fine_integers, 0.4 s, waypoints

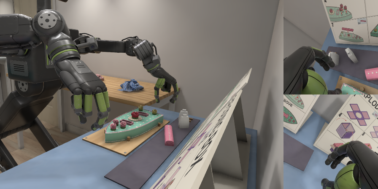R 546 -363 932, -1 0 -100, 98 -19 -1, 29, tips 15 25 124, 24 69 126, 7 69 125, -10 40 66, -21 39 59. L 600 64 890, -1 0 -100, -77 -63 1, 48, tips 15 -16 124, 24 -78 125, 6 -78 125, -10 -41 64, -22 -40 58. Base. Camera 809 -706 1104, -37 90 -24, 92 39 6
54583,-36255,93207,-24152,-19999,31,2869,1475,2495,12392,2416,6878,12569,656,6850,12515,-1011,4042,6574,-2133,3896,5947,59970,6375,88974,28336,-13419,-124,4760,1466,-1554,12393,2373,-7813,12522,636,-7816,12463,-986,-4088,6383,-2188,-3969,5804,0,0,0

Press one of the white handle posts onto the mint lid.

54615,-36346,93136,-24153,-20005,51,2856,1489,2490,12372,2422,6863,12522,630,6880,12493,-1013,4043,6590,-2091,3905,5936,67872,6776,88368,28090,-13987,-36,4785,1477,-1515,12393,2356,-7822,12519,634,-7832,12459,-986,-3991,6574,-2165,-3964,5829,2,-21,0
